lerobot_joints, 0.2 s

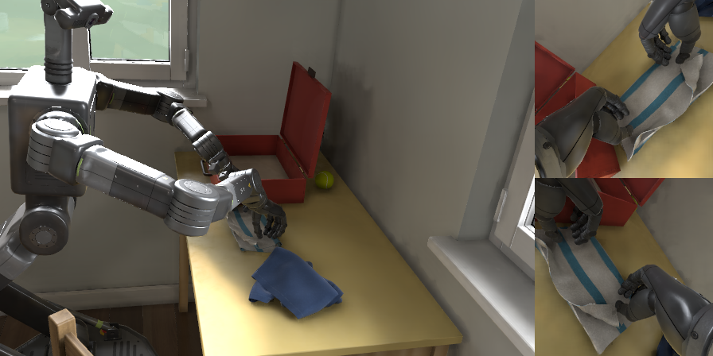R joints 81 33 -96 92 55 -47 40, 550 -69 27, -1 0 -100, 85 53 -1, 12, tips 16 35 123, 21 61 125, 4 62 125, -12 64 122, -28 66 109. L joints 72 35 -88 106 34 -72 73, 507 86 29, 0 0 -100, -99 11 0, 19, tips 15 -30 124, 21 -64 125, 4 -64 125, -13 -64 122, -27 -66 110. Torso joints 246. Base. Camera 225 -1330 818, 22 88 -43, 97 -21 8
{"right_j1.pos": 81.3, "right_j2.pos": 33.0, "right_j3.pos": -96.1, "right_j4.pos": 92.1, "right_j5.pos": 55.0, "right_j6.pos": -46.8, "right_j7.pos": 40.2, "right_grip.pos": 12, "right_thumb_x.pos": 15.6, "right_thumb_y.pos": 34.7, "right_thumb_z.pos": 123.4, "right_index_x.pos": 20.6, "right_index_y.pos": 61.1, "right_index_z.pos": 125.1, "right_middle_x.pos": 4.1, "right_middle_y.pos": 61.9, "right_middle_z.pos": 124.8, "right_ring_x.pos": -12.5, "right_ring_y.pos": 64.2, "right_ring_z.pos": 121.9, "right_little_x.pos": -27.6, "right_little_y.pos": 66.1, "right_little_z.pos": 109.2, "left_j1.pos": 72.2, "left_j2.pos": 34.7, "left_j3.pos": -87.6, "left_j4.pos": 106.5, "left_j5.pos": 33.7, "left_j6.pos": -72.1, "left_j7.pos": 73.1, "left_grip.pos": 19, "left_thumb_x.pos": 15.0, "left_thumb_y.pos": -30.1, "left_thumb_z.pos": 124.5, "left_index_x.pos": 21.0, "left_index_y.pos": -63.6, "left_index_z.pos": 125.1, "left_middle_x.pos": 3.8, "left_middle_y.pos": -63.8, "left_middle_z.pos": 125.5, "left_ring_x.pos": -12.5, "left_ring_y.pos": -63.9, "left_ring_z.pos": 121.6, "left_little_x.pos": -27.5, "left_little_y.pos": -66.0, "left_little_z.pos": 109.6, "t1.pos": 246.4, "forward.pos": 0.0, "left.pos": 0.0, "turn_left.pos": 0.0}

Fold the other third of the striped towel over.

{"right_j1.pos": 80.4, "right_j2.pos": 34.2, "right_j3.pos": -95.9, "right_j4.pos": 93.8, "right_j5.pos": 52.6, "right_j6.pos": -46.0, "right_j7.pos": 41.7, "right_grip.pos": 19, "right_thumb_x.pos": 15.4, "right_thumb_y.pos": 30.4, "right_thumb_z.pos": 124.8, "right_index_x.pos": 20.5, "right_index_y.pos": 63.6, "right_index_z.pos": 125.6, "right_middle_x.pos": 4.1, "right_middle_y.pos": 63.5, "right_middle_z.pos": 125.5, "right_ring_x.pos": -12.5, "right_ring_y.pos": 64.6, "right_ring_z.pos": 121.9, "right_little_x.pos": -27.5, "right_little_y.pos": 66.9, "right_little_z.pos": 109.2, "left_j1.pos": 71.9, "left_j2.pos": 34.6, "left_j3.pos": -87.8, "left_j4.pos": 106.4, "left_j5.pos": 32.9, "left_j6.pos": -71.9, "left_j7.pos": 73.3, "left_grip.pos": 20, "left_thumb_x.pos": 15.2, "left_thumb_y.pos": -29.8, "left_thumb_z.pos": 124.7, "left_index_x.pos": 21.0, "left_index_y.pos": -63.5, "left_index_z.pos": 125.1, "left_middle_x.pos": 3.8, "left_middle_y.pos": -64.5, "left_middle_z.pos": 125.7, "left_ring_x.pos": -12.6, "left_ring_y.pos": -64.2, "left_ring_z.pos": 121.7, "left_little_x.pos": -27.4, "left_little_y.pos": -65.8, "left_little_z.pos": 109.6, "t1.pos": 246.4, "forward.pos": 0.0, "left.pos": 0.0, "turn_left.pos": 0.0}
